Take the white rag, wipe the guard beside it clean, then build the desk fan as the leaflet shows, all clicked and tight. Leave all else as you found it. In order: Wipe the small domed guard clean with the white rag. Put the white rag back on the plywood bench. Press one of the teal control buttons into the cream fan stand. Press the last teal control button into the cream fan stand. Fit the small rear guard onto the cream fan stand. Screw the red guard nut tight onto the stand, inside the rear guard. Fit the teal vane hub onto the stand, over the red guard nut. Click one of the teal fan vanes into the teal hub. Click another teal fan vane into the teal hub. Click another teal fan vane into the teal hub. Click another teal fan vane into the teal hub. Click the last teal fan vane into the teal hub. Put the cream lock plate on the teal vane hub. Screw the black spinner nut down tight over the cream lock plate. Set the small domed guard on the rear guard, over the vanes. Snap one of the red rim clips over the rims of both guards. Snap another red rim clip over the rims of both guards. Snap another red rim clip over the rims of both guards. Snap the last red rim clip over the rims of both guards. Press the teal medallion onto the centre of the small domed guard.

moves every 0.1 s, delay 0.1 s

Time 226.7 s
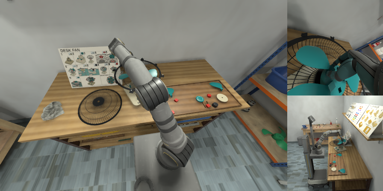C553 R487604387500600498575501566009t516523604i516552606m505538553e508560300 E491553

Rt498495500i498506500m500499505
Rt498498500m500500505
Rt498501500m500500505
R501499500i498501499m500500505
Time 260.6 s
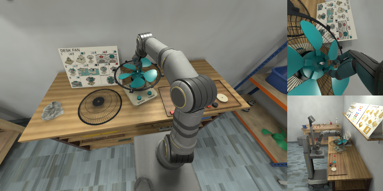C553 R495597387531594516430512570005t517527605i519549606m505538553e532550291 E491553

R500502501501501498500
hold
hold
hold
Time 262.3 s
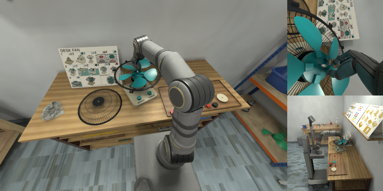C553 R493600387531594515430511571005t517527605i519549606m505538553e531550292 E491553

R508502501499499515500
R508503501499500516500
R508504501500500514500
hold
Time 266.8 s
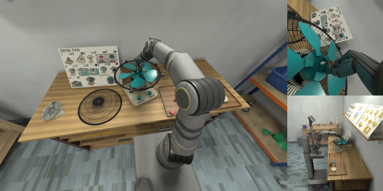C553 R496600387509598515429496570000t513533605i514543605m505537562e535549289 E491553

R500509500t501504498i501495498m500500497
R500510500t501507498i501493498
R500512501t502512496i502487495m500500497
R500513501t503516494i503483493m500500497
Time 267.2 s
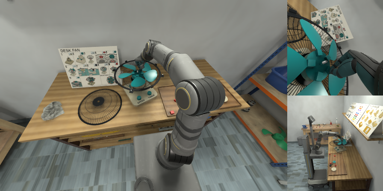C553 R496601388509598516429495570000t511534604i514542605m505537560e534549290 E491553

R499515501
Rt502513495i499488494m500500497
R500513499t504506499i500496499
R500508499m500500499
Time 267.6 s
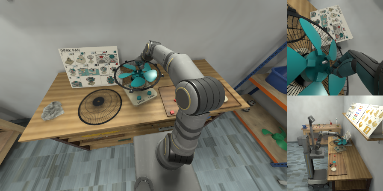C553 R496602388509598517429494570000t509536603i515539604m505537557e534549290 E491553

R500504498t505516494i501486493
R500498499m500501498
R500494500
R501493500
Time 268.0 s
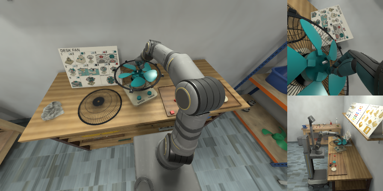C553 R496601387509598515429496570000t508537603i515539604m505537555e535549289 E491553

Rm500500498
hold
Rm500500499
hold
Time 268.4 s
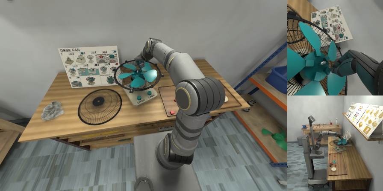C553 R496600387509598515429496570000t507539603i515537604m505538553e535549289 E491553

R500498501t507510497i502491496m500501499
R500490501t505501500i501500500m500501498
R500483501t505500500i501501500m500500501
R501485500t505498501i501503501m500499504
R501492500t505502500i501499500m500499505
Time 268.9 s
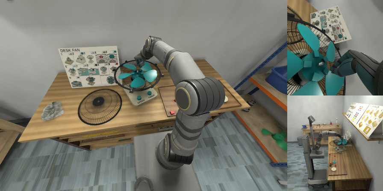C553 R496596387509598515429496570000t507538603i516539604m505538552e535549289 E491553

Rt504502499m500499504
hold
Rt503500500i499500500
Rt503500500i500501500m500500501
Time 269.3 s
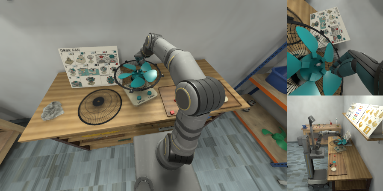C553 R496595387509598515429496570000t508537603i516540605m505537557e535549289 E491553

Rm500500502
Rt503500500
Rt503500500i500503501m500500502
Rt503499501i500505502
Rt501491502i500512503m499500509
Rt501477503i502531504m499506526
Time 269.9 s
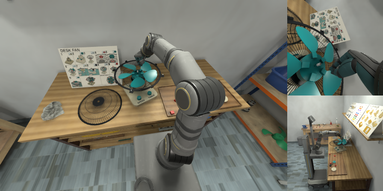C553 R496595387509598515429496570000t508536603i516541605m505537560e535549289 E491553

Rt502463501i503539501m499528542
Rt503462498i504536497m501546536
Rt502472496i503521496m501543520
Rt502485497i502512497
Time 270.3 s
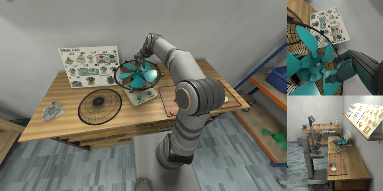C553 R496595387509598515429496570062t511499605i520580607m505568604e535549289 E491553

Rm500514500
Ri500506498m500508500
hold
hold
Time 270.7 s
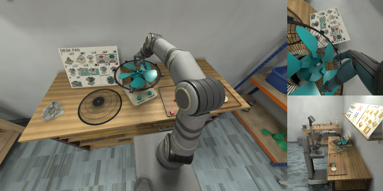C553 R496595387509598515429496570081t512489603i520588605m505589605e535549289 E491553

hold
R504499500500501500500
R519492497499504500500
R538487494499508501500
R554490491499511501500
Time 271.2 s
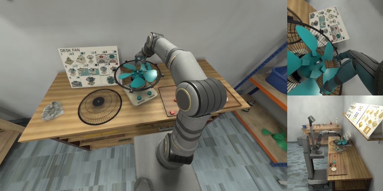C553 R502593386510599514432496573081t512489603i520588605m505589605e535548286 E491553

R560499490498513501500
R562507490498514501500
R562510490498514502500
R562512489498513502500
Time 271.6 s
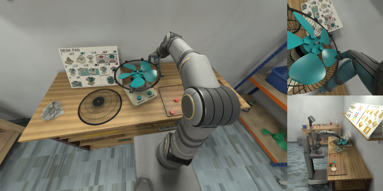C553 R524594382510599511445496584081t512489603i520588605m505589605e536546279 E491553

R562513489498513501500
R561516490498513501500
R560519490498513501500
R560521490498513501500
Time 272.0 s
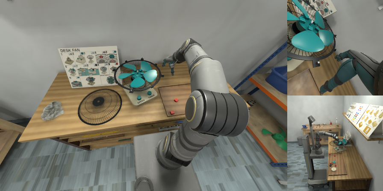C553 R546599378509599507460497591081t512489603i520588605m505589605e537546276 E491553

R559521490499513501500
R559521490499513501500
R559521490499513502500
R560520490499513502500
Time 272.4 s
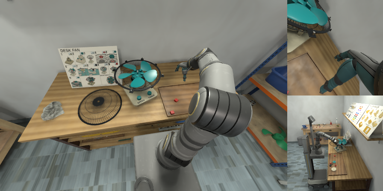C553 R564606375508600505473498596081t512489603i520588605m505589605e539546277 E491553

R560521490499513501500
R560521490499513501500
R559521490499513501500
R559521490499513502500
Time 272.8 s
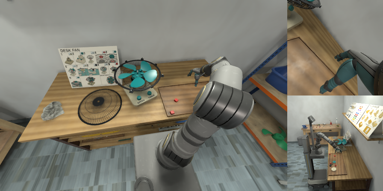C553 R586614371506600502489498599081t512489603i520588605m505589605e544547282 E491553

R559520490499513502500e526509514
R559521490500513502500
R559521489500513501500
R559521490500513501500
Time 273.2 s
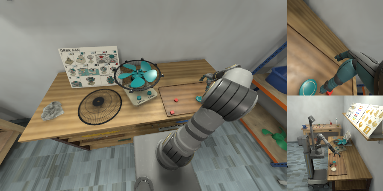C553 R610622366503600501507499600081t512489603i520588605m505589605e555552289 E491553

R559521490500513501500
R559521490500513501500
R559521490500513501500
R559521489500513501500
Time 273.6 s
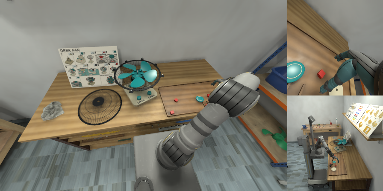C553 R632630362501600500523500597081t512489603i520588605m505589605e566559294 E491553

R557520490500512501500
R543515492500509501500
R528510495501506501500
R513504498501504500500
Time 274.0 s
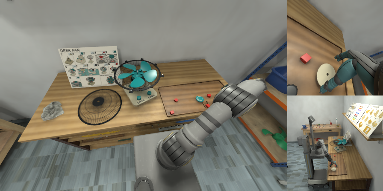C553 R648636359499600500535501594081t512489603i520588605m505589605e576568297 E491553

R506501500
hold
R500500501
hold
hold
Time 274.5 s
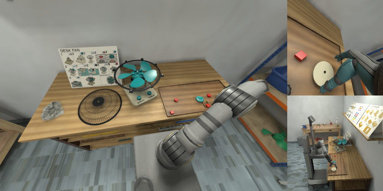C553 R650636359499600500537500593081t512489603i520588605m505589605e577569297 E491553

hold
hold
hold
hold
R499500501
hold
hold
R499499500
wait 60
R498509500
R497518500
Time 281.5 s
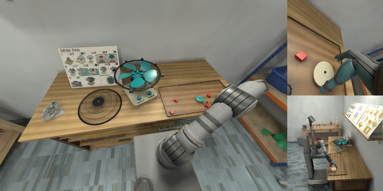C553 R649637359500600500537500593081t512489603i520588605m505589605e577569297 E491553

R497523500
R498520500
R499515500
R500511500
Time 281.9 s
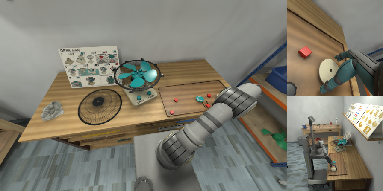C553 R649645359499600500537500593081t512489603i520588605m505589605e578570298 E491553

R500506500
hold
hold
Rt500508502i500497501m500498500
Rt500514502i500491501m500492500
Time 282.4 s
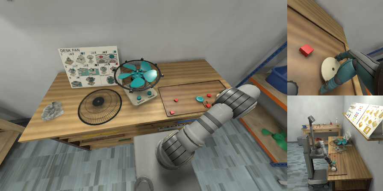C553 R649646359499600500537500593081t512489603i520588605m505589605e578571298 E491553

Rt500516502i500488501m500488500
Rt500512500m500489500
Rt500498500i500505498
Rt501503501i499505500m500501500
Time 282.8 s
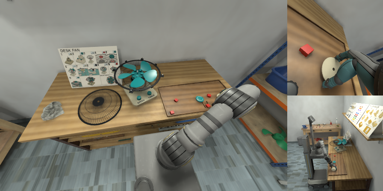C553 R649646359499600500537500593068t512499604i521580606m505580605e578571298 E491553

Rt501508501i499502501m500501500
Rt501510500i499496501m500498500
Rt500508500i500495501
Rt500506500
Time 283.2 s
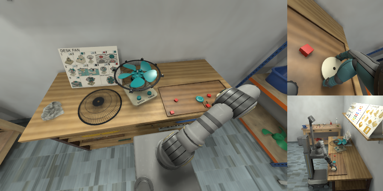C553 R649646359499600500537500593067t513502605i520585606m505579605e578571298 E491553

Ri500496501m500497500
Rt500507500
hold
hold
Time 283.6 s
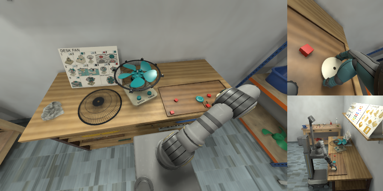C553 R649646359499600500537500593066t513502605i520584606m505578605e578571298 E491553

R485483503
R469467505
R453461506
R445467507
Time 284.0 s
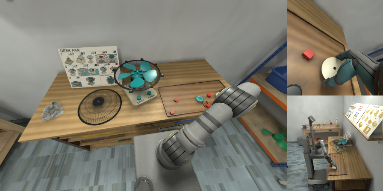C553 R642639360500600500537500593066t513503605i520584606m505578605e571563296 E491553

R440472508
R439474509
R438474508
R439475508
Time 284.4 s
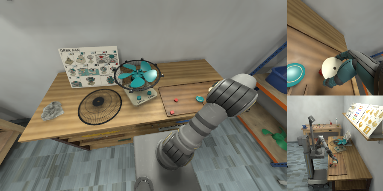C553 R621629362500600501537499593066t513503605i520584606m505577605e556552290 E491553

R439474508
R439475508
R439474509
R439475509
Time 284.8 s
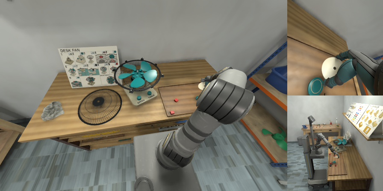C553 R599620365500600501537499593066t513503605i520584606m505577605e544547281 E491553

R440475509
R440475508
R440475508
R439474508
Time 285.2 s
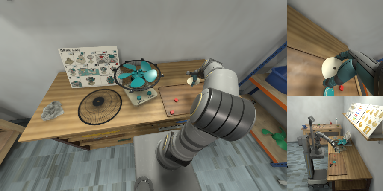C553 R577611368500600500537500593066t513503605i520584606m505577605e537546273 E491553

R439474509
R440475509
R440476509
R440477508
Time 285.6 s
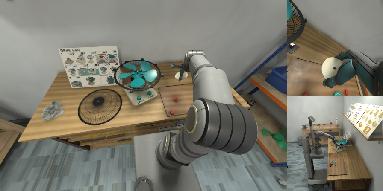C553 R555601371500600500537500593066t513503605i520584606m505577605e534546269 E491553

R438479509
R437483509
R436488509
R436492509
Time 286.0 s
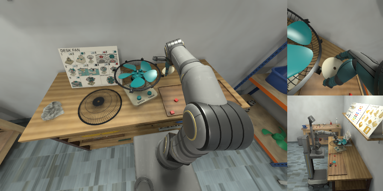C553 R533594374500600500537500593066t513503605i520584606m505577605e533546271 E491553

R435496509
R435498509
R435498509500500500500
R438498509
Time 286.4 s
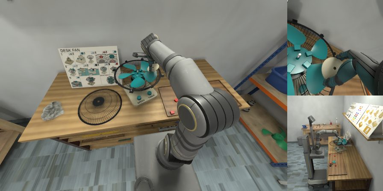C553 R512593377500600500537500593066t513503605i520584606m505577605e533546278 E491553

R451499507t501507501i499495501m501498500
R467500505
R484500503
R493499501
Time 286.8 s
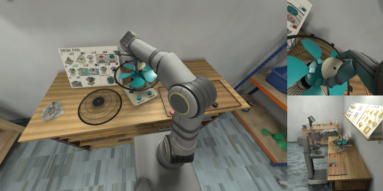C553 R492592380500600500537500593066t513502605i520584606m506577605e530549290 E491553

hold
R500499500
hold
R501500501
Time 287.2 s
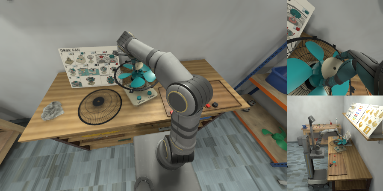C553 R491592380500600500537500593066t513502605i520584606m506577605e529549290 E491553

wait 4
R502500500
hold
hold
hold
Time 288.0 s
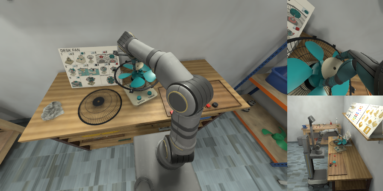C553 R491592380500600500537500593066t513502605i520584606m506577605e529549290 E491553

R501501501499500506500
R501502501499500512500
R502503502499500516500
R502503501499500517500
R502504501499500517500
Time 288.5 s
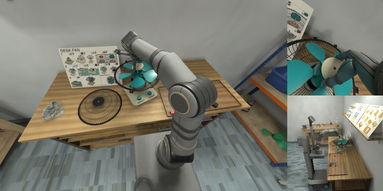C553 R491593380486599499536506593066t513502605i520584606m506577605e531548287 E491553

R502504501499500516500
R501503502499500513500
R501502502499500510500
hold
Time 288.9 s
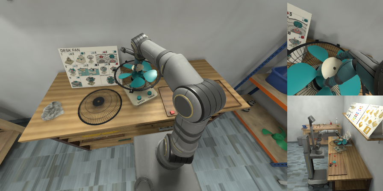C553 R490594380468595498534514593066t513502605i520584606m506577605e533547285 E491553

R501500500500500503500
hold
hold
hold
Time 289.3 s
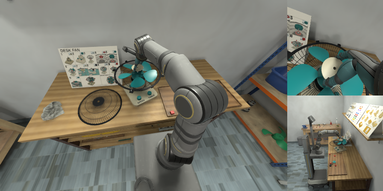C553 R490595380464593498534515593066t513502605i520584606m506577605e533547284 E491553

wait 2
R500501500501500500500
R500503500502500500500
R500505500
R501506500
R501505500
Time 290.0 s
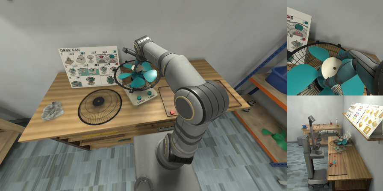C553 R490596380464593499534514593066t513502605i520584606m506577605e533547283 E491553

R501504501
R501504501
R501504501
Rt502508500i499497500m499498500
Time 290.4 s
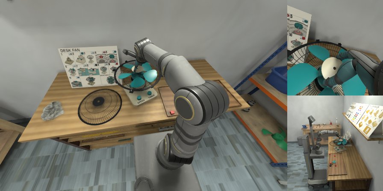C553 R490598380464593499534513593066t513502605i520584606m506577605e533547284 E491553

hold
hold
hold
Rt499507500i500497501
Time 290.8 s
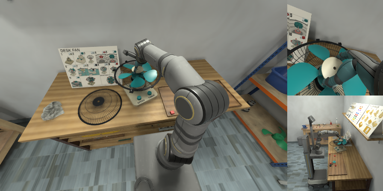C553 R490598380464593499534514593065t514503605i519583605m505577605e533547284 E491553

R500500501500500499500
R500502500500499493500
R499503500500499486500
R499505501501499482500
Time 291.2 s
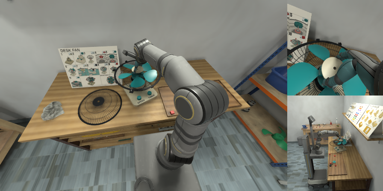C553 R490599380469595499534512593065t514503605i520584605m505577605e532547285 E491553

R499505501501499480500
R500504501501499482500
R500503501500499485500t498508501m501499500
R501503501500499489500
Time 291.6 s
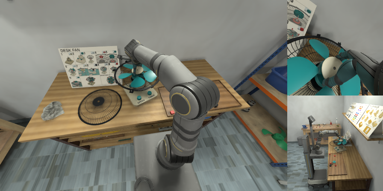C553 R490600380492600500534503594065t514502605i520583605m505576605e530549289 E491553

R501502501500500493500
R502502501
R502502501500500499500
hold
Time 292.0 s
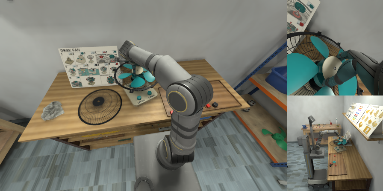C553 R490601380500600500534500594066t513502605i520583605m505576605e530549291 E491553

R502501501
hold
R501500501
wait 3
R501500501
hold
hold
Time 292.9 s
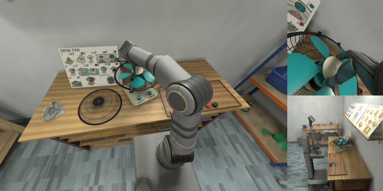C553 R490601380500600500534500594066t512502605i520583605m505577606e529549291 E491553

hold
Rt500508500
Rt500504500i500499500m500499500
R502500501t500499500i500501500m500501500
hold
R502500501t500499500i500502500m500502500
Rt500499500i500502500m500503500
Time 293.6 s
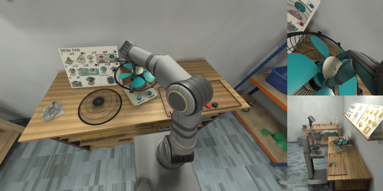C553 R491601380500600500534500594069t512500605i520585605m505577606e530549290 E491553

Rt500497500i500503499m500504500
Rt500491499i500503499m500511500
Rt500491498i499502499
Rt500494499i499503499
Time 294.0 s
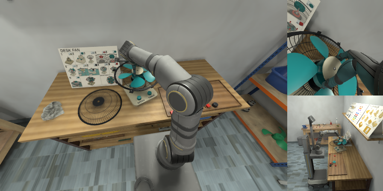C553 R491601380500600500534500594080t512494604i520587605m506585606e529549290 E491553

hold
Ri500503499
Ri501501500
hold
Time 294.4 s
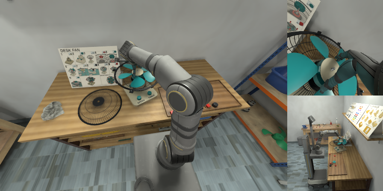C553 R491601380500600500534500594081t512490603i520590604m506589606e530549290 E491553

hold
Ri500499500
R501499500
R501498500
R501497500
R501493501
R501489501
